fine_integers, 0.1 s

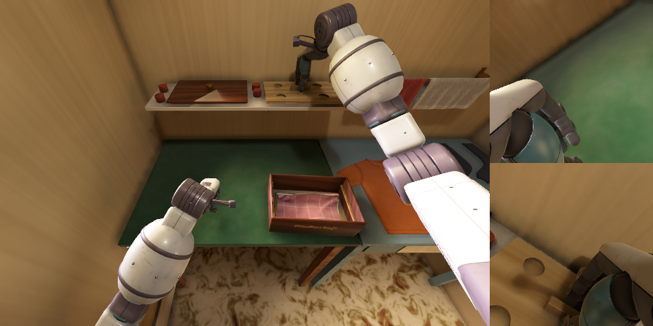R 941 -227 356, 2 0 -100, 100 0 2, 8, tips 22 46 152, 30 74 154, 6 75 154. L 581 117 50, 1 1 -100, -100 -5 -1, 17, tips 21 -39 153, 30 -76 154, 6 -77 154. Base. Head 0 46. Camera 188 0 681, 70 0 -72, 0 -100 0
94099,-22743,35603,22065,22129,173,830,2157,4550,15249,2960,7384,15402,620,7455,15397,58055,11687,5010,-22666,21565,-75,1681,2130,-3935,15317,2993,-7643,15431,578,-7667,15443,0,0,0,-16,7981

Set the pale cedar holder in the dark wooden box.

94001,-22743,36517,22060,22125,180,0,2439,6792,14384,2918,5905,14831,652,6689,15088,58020,11693,5027,-22665,21564,-81,1713,2132,-3927,15334,2992,-7623,15462,577,-7662,15469,0,-2,1,-18,7981
